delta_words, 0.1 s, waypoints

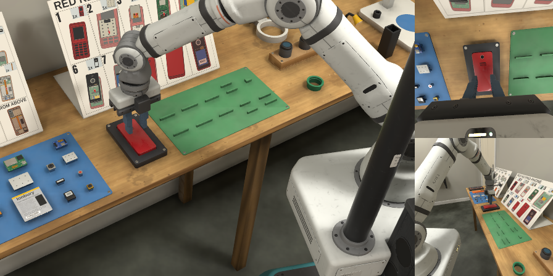R -107 1027 1032, 0 100 0, 83 0 56, 29. Camera 1886, 5 72 70, 100 -6 0

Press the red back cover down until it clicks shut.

R right 8 up 47 near 13 tipaway 0 open 36
